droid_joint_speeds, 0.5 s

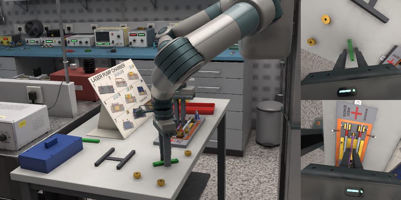R joints 67 17 -107 119 -121 81 30, 376 -10 41, -1 0 -100, 98 -21 -1, 12. L joints 70 56 -115 123 -125 64 102, 404 298 15, 0 0 -100, 41 -91 0, 34. Torso joints 876. Base. Camera 223 1533 633, 17 -94 -29, -99 -16 -5

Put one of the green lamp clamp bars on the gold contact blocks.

[0.00, 0.00, 0.00, 0.00, 0.00, 0.00, 0.00, 0.90, 0.00, 0.00, 0.00, 0.00, 0.00, 0.00, 0.00, 0.94, 0.000, 0.000, 0.000, 0.000]
